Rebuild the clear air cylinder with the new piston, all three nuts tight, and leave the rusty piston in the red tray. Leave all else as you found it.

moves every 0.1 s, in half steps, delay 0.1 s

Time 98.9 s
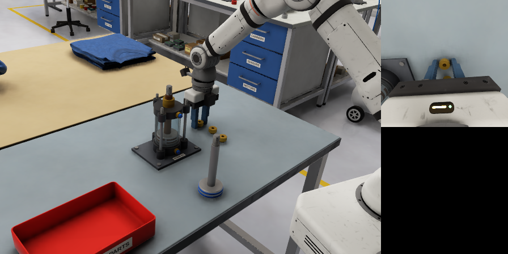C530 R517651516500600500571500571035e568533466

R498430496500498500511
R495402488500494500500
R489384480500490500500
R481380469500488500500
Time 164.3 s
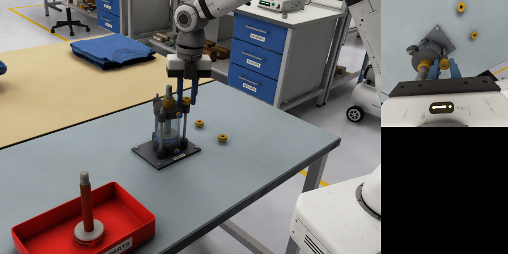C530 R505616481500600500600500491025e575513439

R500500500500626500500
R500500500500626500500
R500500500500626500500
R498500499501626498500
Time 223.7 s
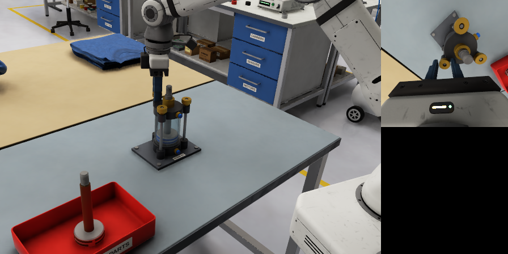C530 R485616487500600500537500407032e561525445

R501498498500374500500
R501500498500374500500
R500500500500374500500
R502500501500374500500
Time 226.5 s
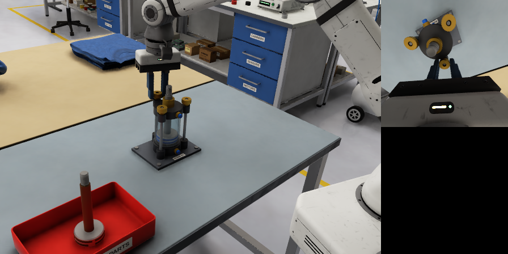C530 R485615487500600500408500461025e561525445

hold
R500500500500508500500
R500500500500550500500
R500500500500596500500
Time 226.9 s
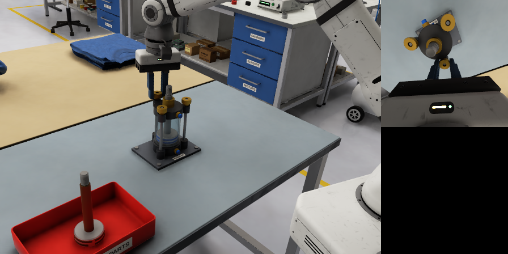C530 R485615487500600500401500483024e561525445

R500500500500622500500
R500500500501626498500
R500500500501626498500
R500500500501626498500
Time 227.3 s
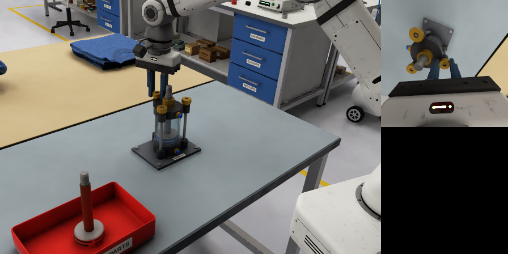C530 R485615487500600500418500558024e561525445

R500500500500626500500
R500500500500626500500
R500500500500626500500
R500500500500626500500
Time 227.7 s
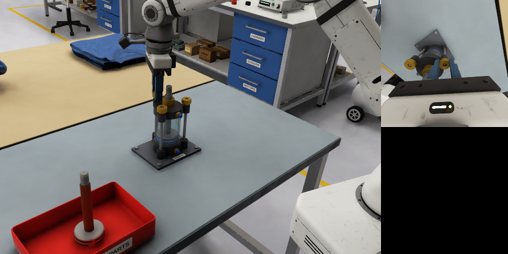C530 R485615487499600500506500600024e561525445

R500500500500626500500
R500500500500626500500
R500500500500626500500
R500500500500626500500
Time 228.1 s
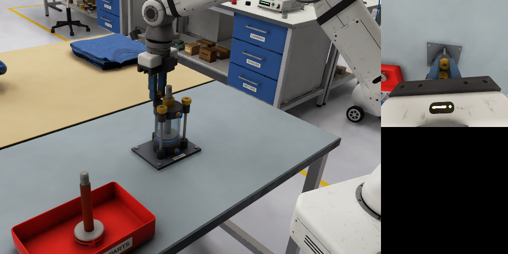C530 R485615487499600500575500567024e561525445

R500500500500626500500
R500500500500626500500
R500500500500626500500
R500500500500626500500
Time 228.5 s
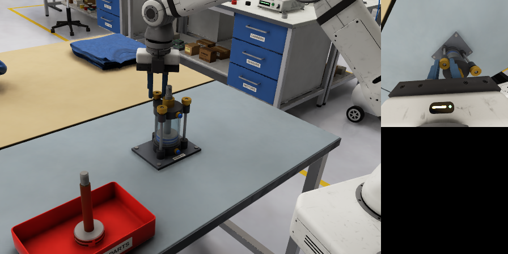C530 R485615487499600500599501483024e561525445

R500500500500626500500
R500500500500626500500
R500500500500626500500
R500500500500626500500
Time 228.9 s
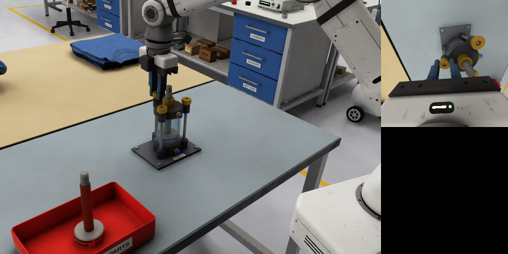C530 R485616487499600500548501412024e561525445

R500500500500626500500
R500500500500618500510
R500500500500578500508
hold
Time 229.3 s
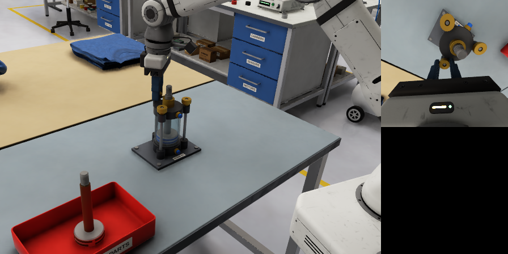C530 R485616487500600500471500404032e561525445

hold
R500500500500492500500
R500500500500450500500
R500500500500404500500
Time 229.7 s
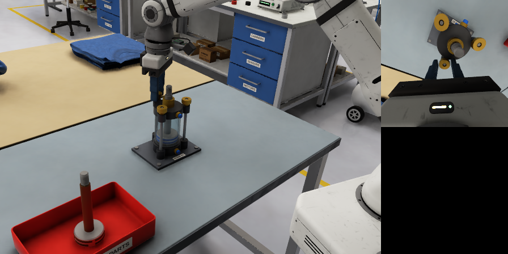C530 R485616487500600500484500401032e561525445

R500498500500380500500
R500498500500374500500
R500500500500374500500
R500500500498374499500
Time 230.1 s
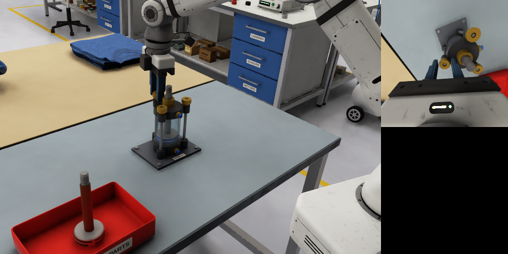C530 R485616487500600501566501425032e561525445

R500500500498374499500
R500500500500374500500
R503500499500374500500
R501498498500374500500
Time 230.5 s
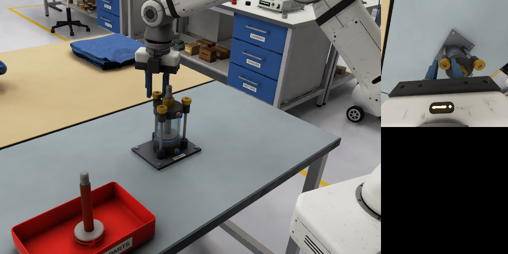C530 R485616487500600500599500516032e561525445

R500498500500374500500
R500500500500374500500
R500500500498374499500
R500500500498374499500
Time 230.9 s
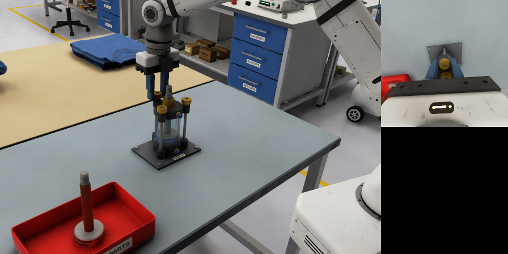C530 R485616487500600500559500581032e561525445

R500500500500374500500
R503500499500374500500
R500498500500374500500
R500500500500374500500
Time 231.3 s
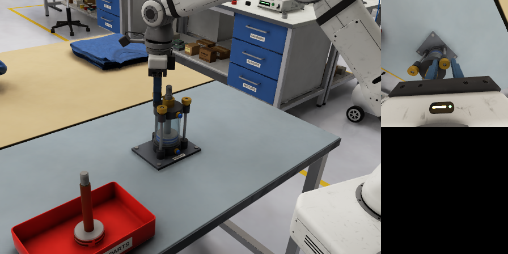C530 R485616487500600500473500596032e561525445

R500500500500374500500
R501498498500374500500
R500498500500374500500
R500500500500374500500
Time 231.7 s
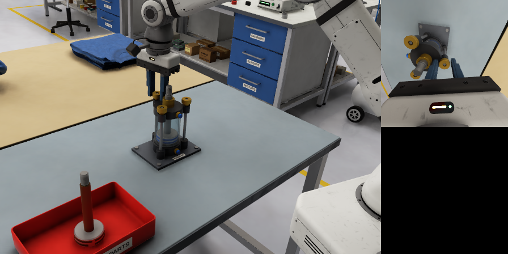C530 R485616487500600500408500539032e561525445

R500500500500374500500
R500500500500382500468
R500500500500424500500
R500500500500470500500
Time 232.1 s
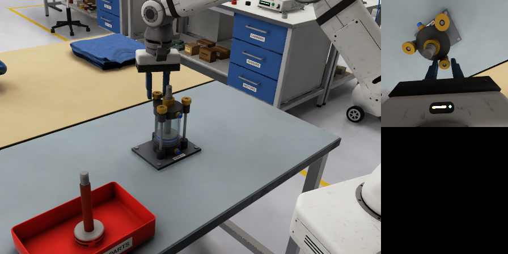C530 R485616487500600501407500464027e561525445

hold
R500500500500508500500
R500500500500550500500
R500500500500596500500
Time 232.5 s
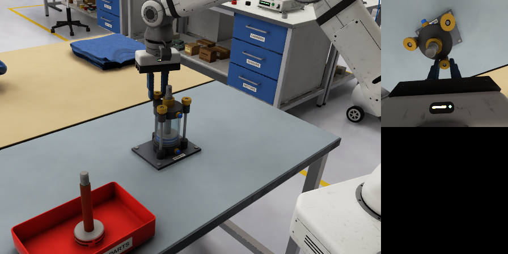C530 R485616487500600501403500474025e561525445

R500500500500622500500
R500500500500626500500
R500500500500626500500
R500500500500626500500
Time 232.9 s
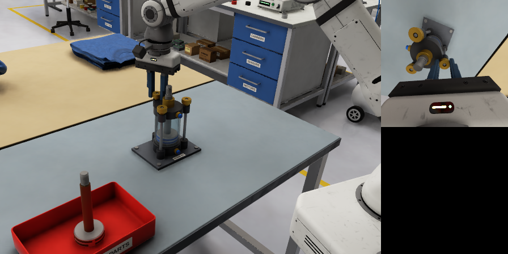C530 R485616487500600500418500558025e561525445

R500500500500626500500
R500500500502626501500
R500500500502626501500
R500500500500626500500
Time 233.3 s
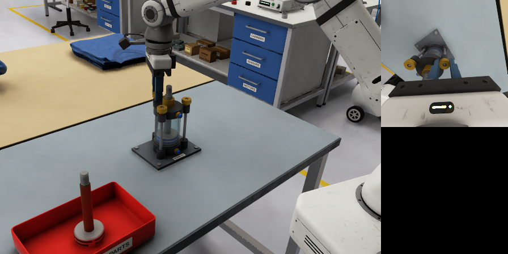C530 R485616487500600500494500600025e561525445

R500500500500626500500
R500500500500626500500
R500500500500626500500
R500500500500626500500
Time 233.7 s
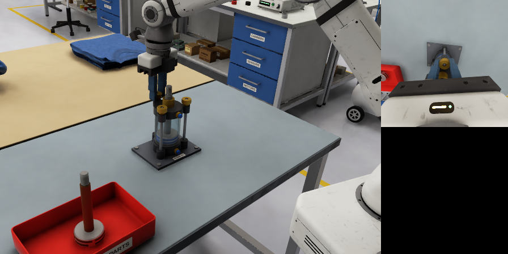C530 R485616487500600500574500567025e561525445

R500500500500626500500
R500500500500626500500
R500500500500612500500
R500500500500598500500
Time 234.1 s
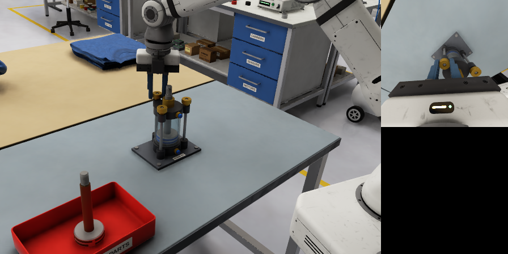C530 R485616487500600500599500489026e561525445

R500500500500590500500
R500498500500586500500
R500498500500584500500
R500498500500586500500
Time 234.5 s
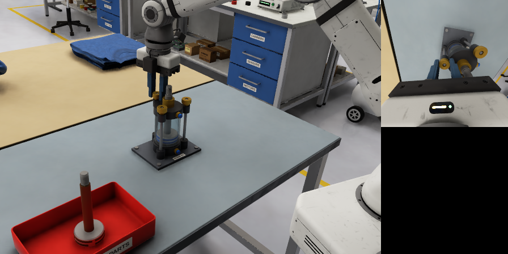C530 R485616487500600500575500434026e561525445

R500500500500588500500
R500500500501586498500
R500500500501586498500
R500500500500582500500
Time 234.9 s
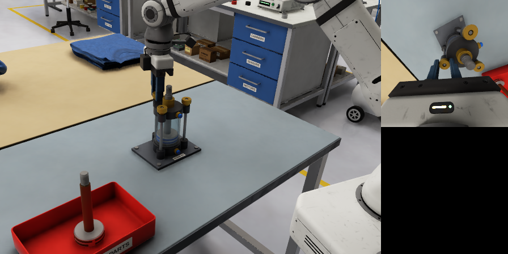C530 R485616487500600500524500403026e561525445

R500500500500554500500
hold
hold
hold
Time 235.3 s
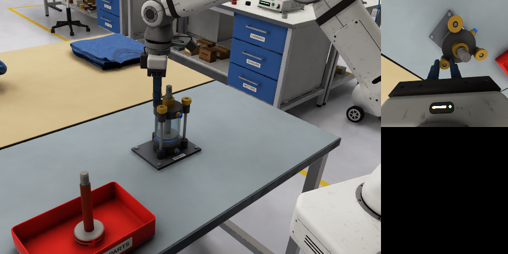C530 R485616487500600500502500400024e561525445

R500500500500502500511
hold
hold
hold
R500484500
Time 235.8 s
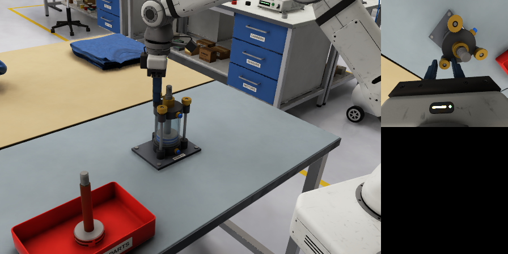C530 R485616487500600500501500400035e561525445

R500458500500498500500
R505430499500476500500
R511414497500438500500
R525410493500406500500
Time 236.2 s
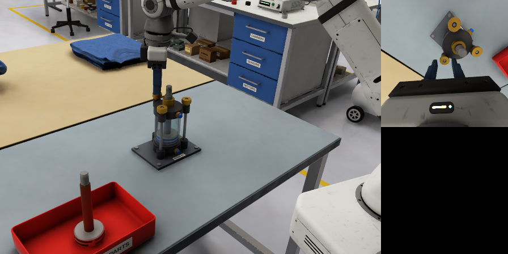C530 R485606487500600500512500401035e564522443

R542418487500388500500
R557442482500382500500
R565480479500378500500
R562522480498378499500
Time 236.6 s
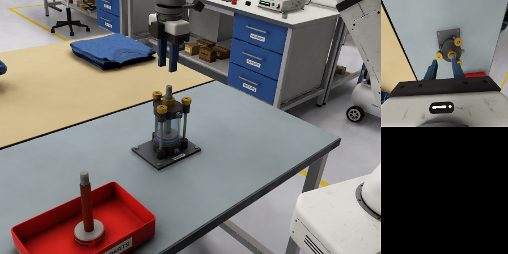C530 R494592484499600501579501439035e575512438

R554560482498378499500
R539582488498378499500
R522590494500378500500
R510578499500378500500
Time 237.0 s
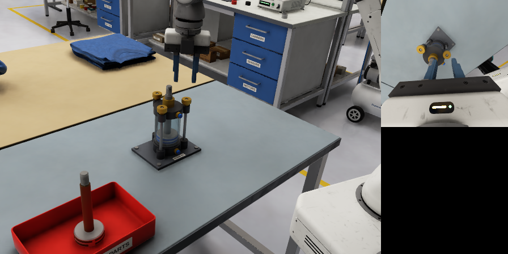C530 R504604481500600500598500522035e578511437

R503558499500378500500
R501534498500388500500
R501518498500406500500
R500508500500436500465
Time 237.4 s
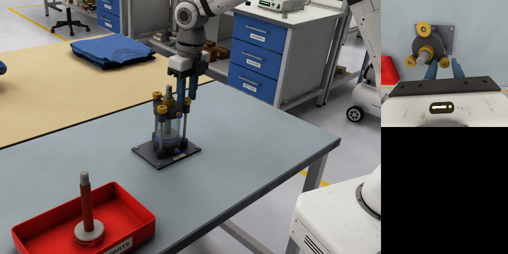C530 R505615481500600500550500586035e575512439

R500502500500468500500
hold
hold
hold
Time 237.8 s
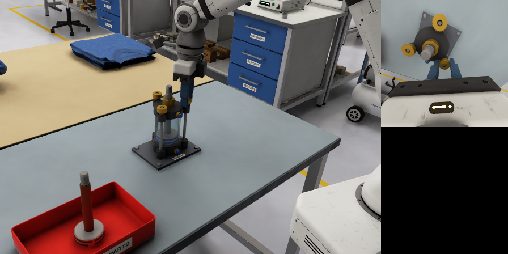C530 R505616481500600500530500595025e575513439

hold
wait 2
R500498500500550500500
R500498500500600500500
R500498500500626500500
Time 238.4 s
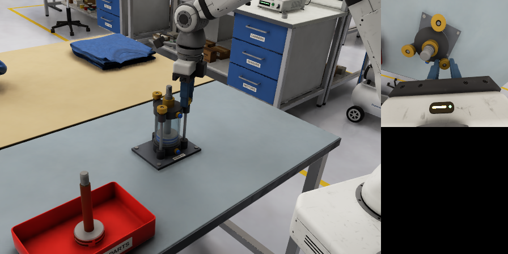C530 R505616481500600500551500586025e575513439

R500498500500628500500
R500498500500628500500
R500500500500624500500
R500500500500612500500
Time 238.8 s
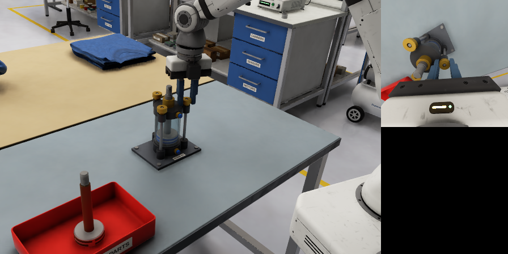C530 R505616481500600500599500515026e575513439

R500500500500598500500
R500500500500588500500
R500500500500586500500
R500500500500586500500
